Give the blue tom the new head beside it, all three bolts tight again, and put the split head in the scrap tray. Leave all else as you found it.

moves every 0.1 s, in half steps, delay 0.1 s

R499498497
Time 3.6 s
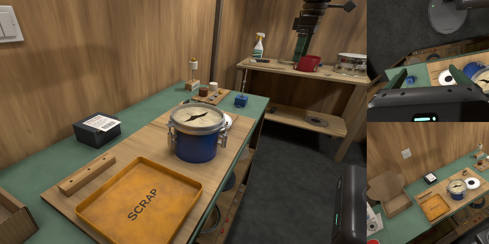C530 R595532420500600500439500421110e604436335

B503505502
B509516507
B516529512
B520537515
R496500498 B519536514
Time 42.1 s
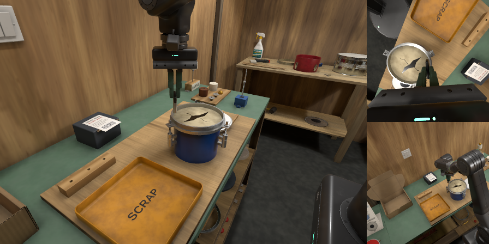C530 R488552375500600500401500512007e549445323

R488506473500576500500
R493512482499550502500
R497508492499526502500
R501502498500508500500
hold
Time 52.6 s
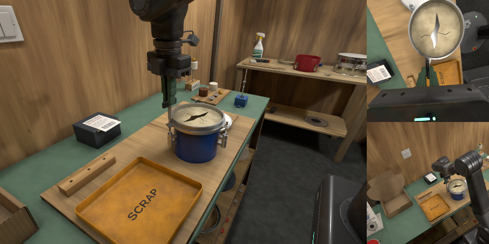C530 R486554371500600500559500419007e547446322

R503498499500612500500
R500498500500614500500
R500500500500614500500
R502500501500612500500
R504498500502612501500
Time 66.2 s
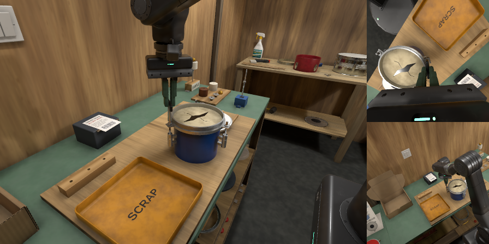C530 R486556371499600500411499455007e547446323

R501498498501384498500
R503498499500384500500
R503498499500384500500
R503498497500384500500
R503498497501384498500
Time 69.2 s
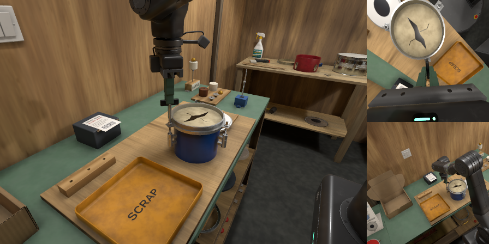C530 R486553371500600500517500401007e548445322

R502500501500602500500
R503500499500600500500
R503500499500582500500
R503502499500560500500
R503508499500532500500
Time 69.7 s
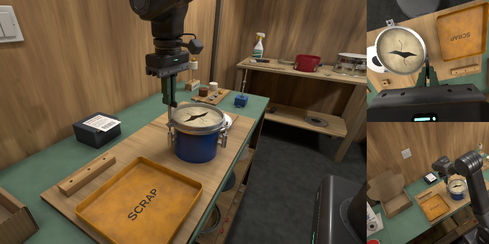C530 R486554371500600500428500431007e547446322

R502510501500510500500
R502506501
R503502499
hold
hold
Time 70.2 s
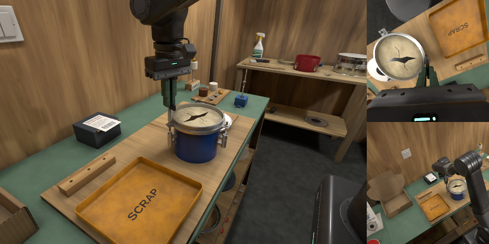C530 R486556371500600500422500438007e547446323

R503498499500454500500
R503498499500406500500
R503498499500390500500
R503498499501390498500
R503498499501390498500
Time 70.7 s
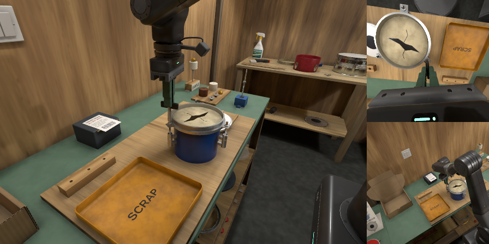C530 R486556371500600500488500401007e547446323

R503498499500390500500
R503498499500390500500
R503498499502390501500
R504498500502390501500
R504498500502390501500
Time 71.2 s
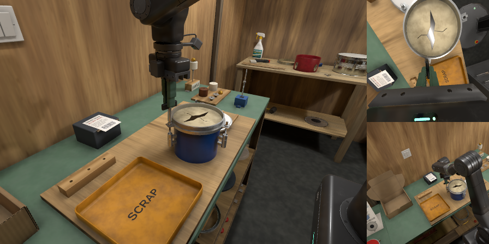C530 R486556371499600500581500441007e547446323

R504498500501388498500
R503498499501388498500
R503498499500390500500
R503498499502398501500
R503498499502438501500
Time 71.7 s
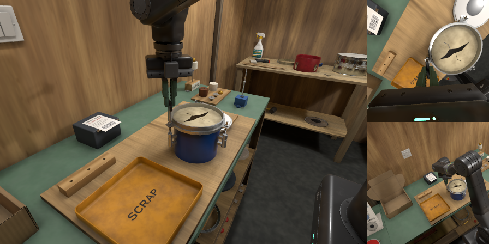C530 R486555371500600500592500540007e547446322

R503498499500480500500
hold
hold
R503486499
R503474499500506500500
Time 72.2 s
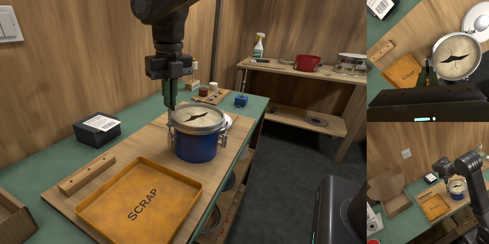C530 R486554371500600500588500548007e548446322

R513480499500534500500
R524492500500564500500
R533498499500588500500
R538498499500602500500
R538498499500606500500
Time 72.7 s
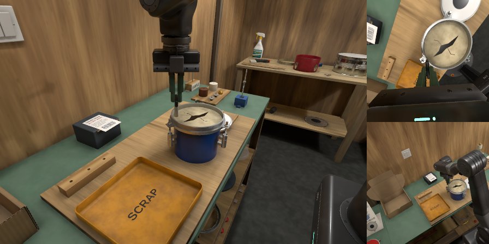C530 R493552371500600500599500485007e553443321

R538498497500606500500
R538498497500606500500
R539498500500606500500
R539498500500608500500
R538498499501608498500
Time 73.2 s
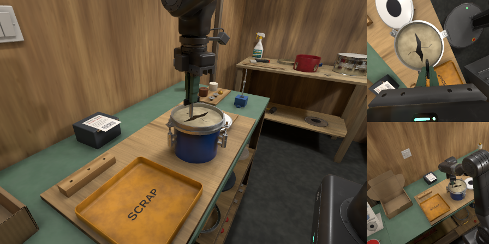C530 R503552371500600500538500408007e560440319

R538498499501606498500
R538498497500606500500
R538498497500608500500
R538498499500608500500
R539498500500608500500
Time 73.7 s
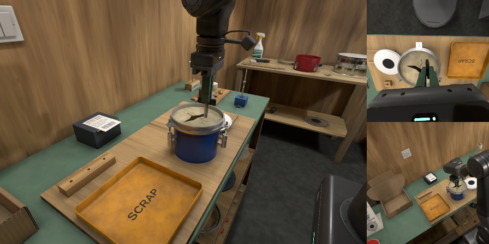C530 R512552370500600500449500414007e564438318

R539498500500608500500
R538498499500606500500
R538498499500606500500
R538500497500606500500
R534500497500600500500
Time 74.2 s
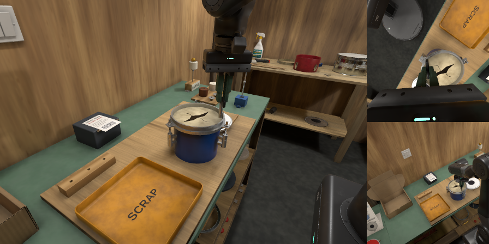C530 R523552371500600500400500500007e571436316

R527506499500578500500
R518512499500552500500
R511508500500528500500
R504502500
hold
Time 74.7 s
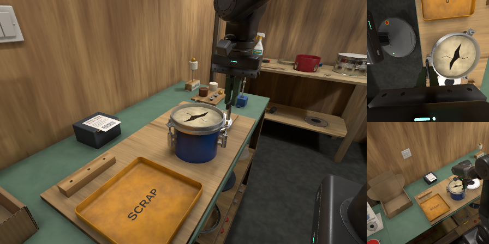C530 R528554370500600500414500552007e573436315

hold
R498502499
R498508499503500499500
R498512499
R500514500500500500500
hold
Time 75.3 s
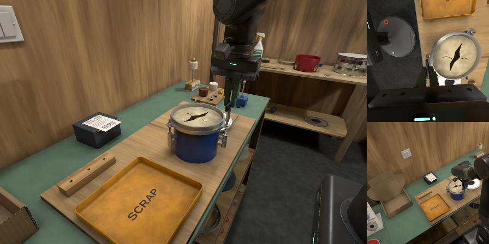C530 R528556370500600501414500552007e571436316

hold
hold
R501498498500452500500
R501500498500404500500
R498500499500388500500
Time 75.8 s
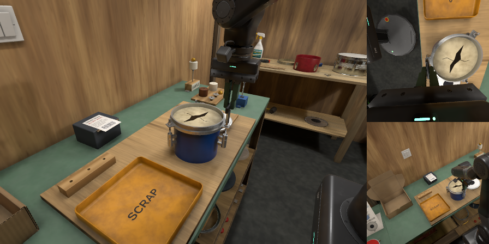C530 R528556370500600500408500538007e571436316

R498500499500386500500
R498500499500386500500
R500500500500388500500
R501500498500388500500
R501500498500386500500
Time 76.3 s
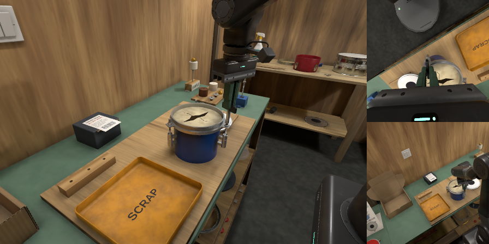C530 R527556370500600500430500428007e571436316

R501500498500386500500
R501500498500388500500
R501500498502388501500
R501500498502386501500
R501500498501386498500
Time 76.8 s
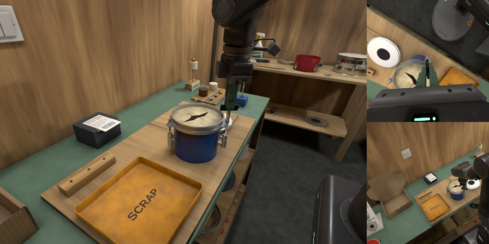C530 R527556370500600500531500405007e572436316

R501500498501388498500
R503500499500388500500
R503498499500386500500
R502498501500386500500
R502498501500388500500
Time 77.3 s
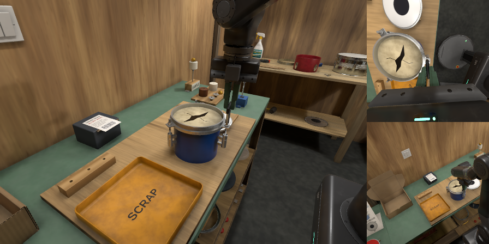C530 R528556370500600500596500473007e572436316

R502498501500388500500
R502498501502396501500
R500492500502436501500
R500486500502484501500
R500488500502534501500
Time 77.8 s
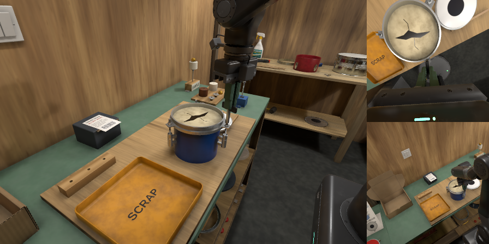C530 R528555370500600500579500561007e573436315

R501494498500574500500
R499498497500598500500
R498500499500608500500
R500500500499612502500
R500498500499612502500
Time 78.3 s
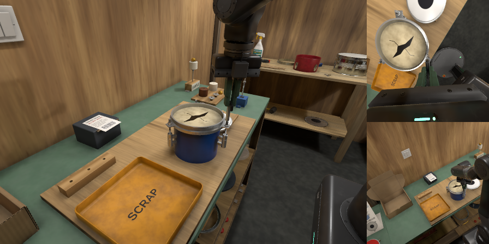C530 R527554370500600501599500485007e573436315

R501498498500612500500
R501500498500612500500
R500500500500612500500
R500498500500612500500
R500498500500614500500
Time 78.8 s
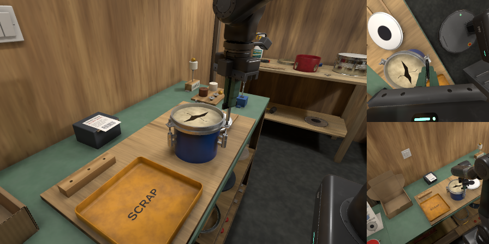C530 R527554370500600500533500406007e573436315

R502500501500614500500
R502500501500612500500
R502498501500612500500
R502498501500612500500
R502500501499612502500
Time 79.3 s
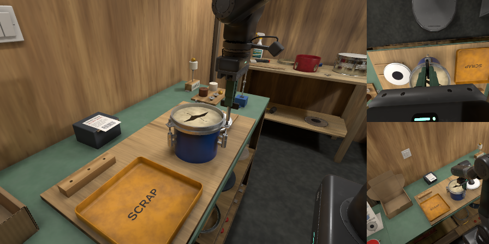C530 R527554370501600500432501427007e572436316

R503500499501614503500
R503498499502614501500
R501498498500612500500
R501500498500612500500
R503500499500612500500
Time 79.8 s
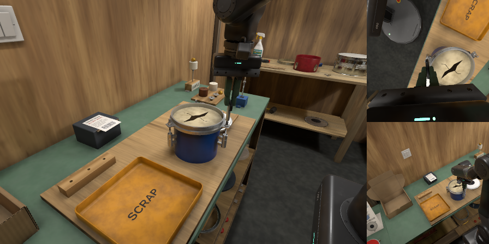C530 R528554371500600500404500526007e573436315

R503498499500608500500
R501500498500588500500
R501504498502562501500
R501508498502534501500
R503510499
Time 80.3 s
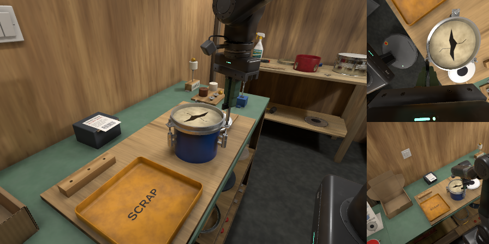C530 R528555370500600500450500586007e572436316

R503508499
hold
hold
hold
R500498500500452500500
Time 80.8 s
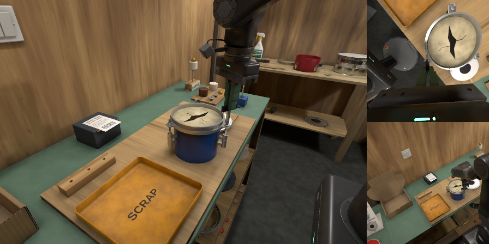C530 R528556370500600501454499589007e572436316

R500498500498402499500
R500498500498386499500
R500498500500384500500
R498498499500384500500
R498498499500386500500
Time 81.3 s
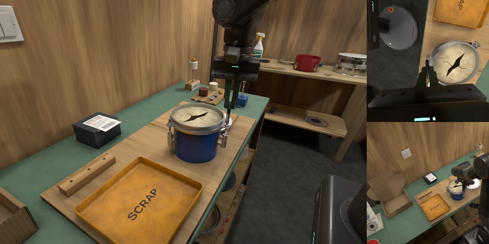C530 R528556370500600500400500505007e571436316

R498498499500384500500
R500498500500384500500
R501498498500384500500
R501498498500384500500
R501498498500384500500
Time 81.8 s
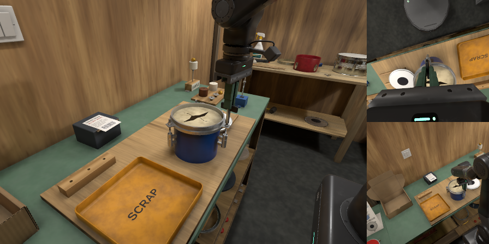C530 R527556370500600500451500413007e571436316

R501498498500384500500
R501498498500384500500
R501498498500384500500
R501498498500384500500
R501498498502386501500
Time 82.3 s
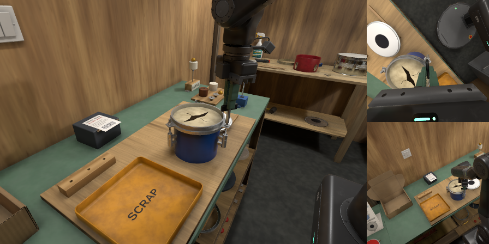C530 R527556370500600500557499418007e571436316

R501498498502386501500
R503498499500384500500
R502498501500384500500
R502498501500384500500
R502498501500384500500
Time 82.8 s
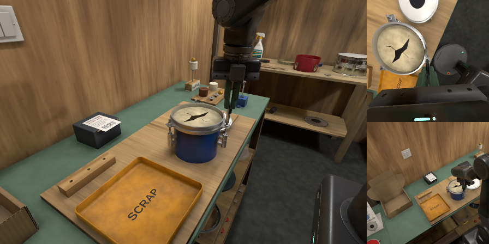C530 R528556370500600500600500503007e572436316

R502498501500392500500
R500492500501434503500
R500486500501484503500
R500488500502536501500
R501494498500574500500
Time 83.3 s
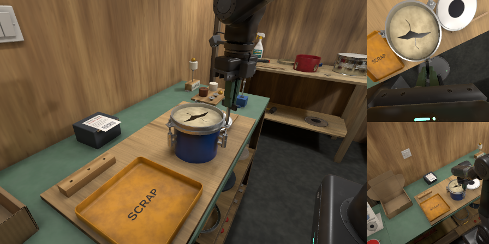C530 R528554370500600500582500557007e573436315

R501498498500596500500
R501498498500608500500
R499498497500612500500
R498498499500612500500
R500500500500612500500
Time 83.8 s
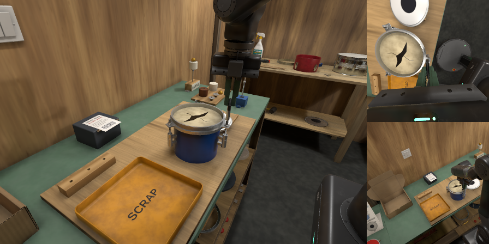C530 R527554370500600500589500454007e573436315

R500500500500612500500
R500500500500612500500
R500498500500614500500
R502498501500614500500
R502500501500612500500
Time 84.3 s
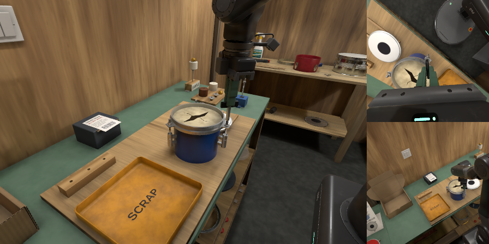C530 R527554370500600500501500400007e573436315

R500500500500612500500
R500498500500612500500
R503498499500612500500
R503500499499614502500
R502500501501614503500
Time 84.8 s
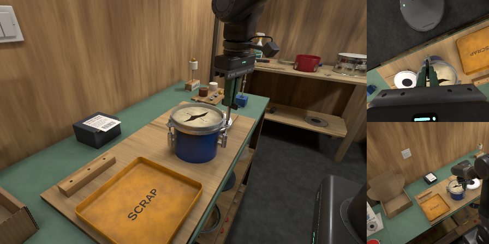C530 R527554370500600500412500453007e573436316

R502498501500612500500
R503498499500612500500
R503500499500614500500
R503500497500612500500
R501498498500608500500
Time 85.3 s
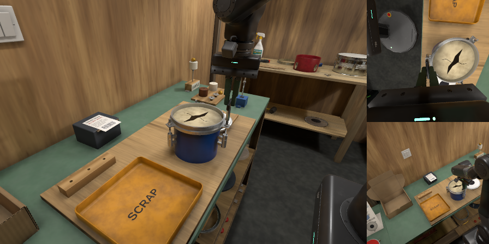C530 R528554371500600500412500547007e573436315

R501500498500588500500
R501504498500562500500
R501508498500532500500
R501510498500510500500
R503508499
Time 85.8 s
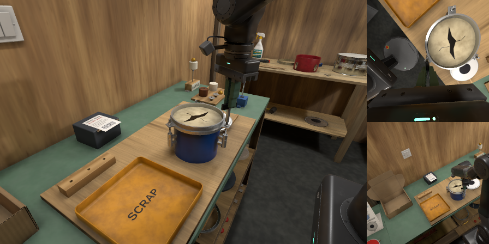C530 R528556370500600500454500589007e572436316

hold
hold
R500498500
R500498500502492501500
R500498500502452501500
R500498500500408500500
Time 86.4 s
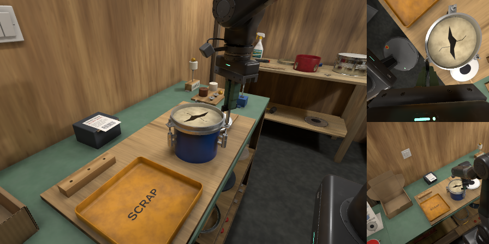C530 R528556370500600500452500588007e572436316

R498498499500388500500
R498498499500384500500
R498498499500384500500
R498498499500384500500
R498498499499384502500
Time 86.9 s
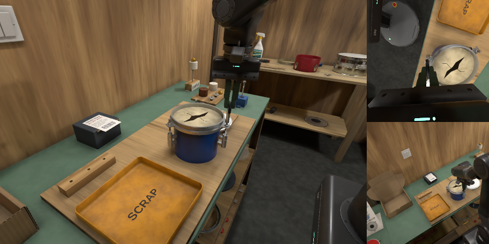C530 R528556370501600500400500505007e571436316

R500498500499384502500
R501500498500384500500
R499500497502384501500
R499498497500384500500
R501498498500386500500
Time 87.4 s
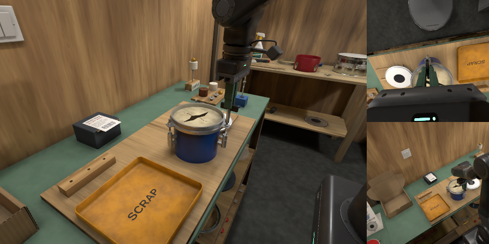C530 R527556370500600500461500408007e571436316

R501498498500386500500
R501500498502384501500
R501500498502384501500
R501498498500384500500
R500498500500384500500
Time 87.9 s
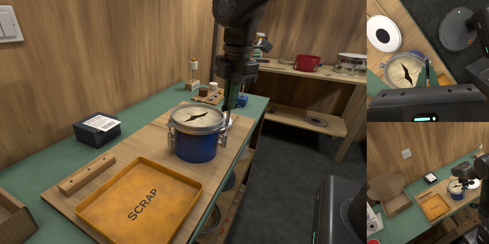C530 R527556370500600500565500424007e572436316

R501498498500384500500
R503498499502384501500
R502500501502384501500
R502500501500384500500
R502498501500392500500
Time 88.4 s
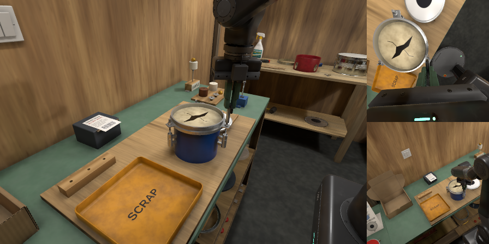C530 R528556370500600500597500526007e572436316

R500492500500434500500
R500486500502484501500
R500488500501536503500
R501494498499576502500
R501498498500598500500
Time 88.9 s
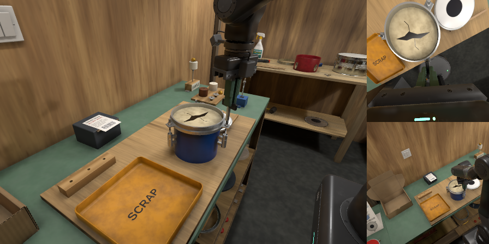C530 R528554370499600500590500544007e573436315

R501498498500608500500
R498498499500610500500
R498500499500612500500
R500500500500612500500
R500498500500612500500
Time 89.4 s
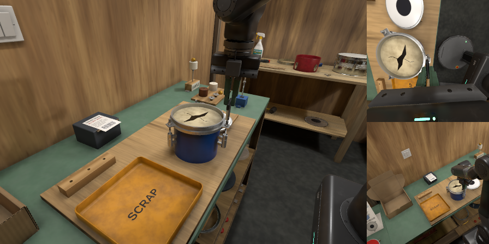C530 R527554370500600501583500445007e573436315

R500498500500612500500
R500500500500612500500
R502500501500614500500
R502500501499614502500
R502498501499612502500
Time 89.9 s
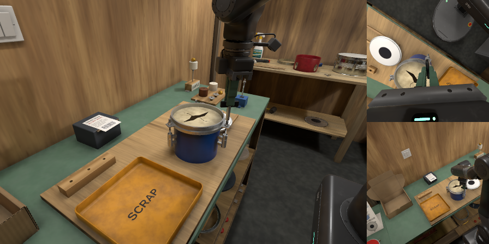C530 R527554370500600500490500401007e573436315

R503498499500612500500
R501498498500612500500
R500500500500612500500
R502500501500614500500
R503500499500614500500
